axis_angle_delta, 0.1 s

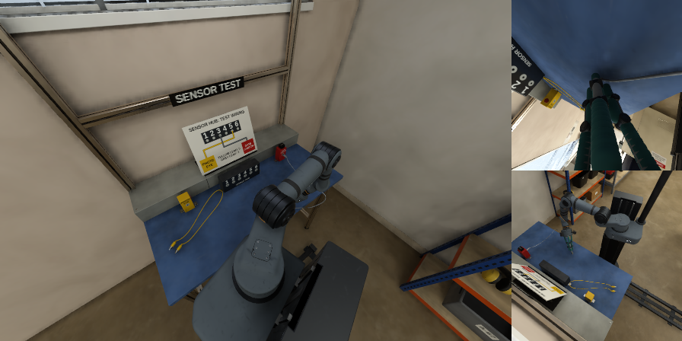R 236 -389 27, 59 40 -70, -58 -40 -71, 20. Base. Camera -11 106 889, 42 -54 -73, -79 -61 0

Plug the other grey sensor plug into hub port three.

position: 0.2 0.1 -0.5; rotation: -0.28 0.26 -0.92 0.5; gripper: 0.0
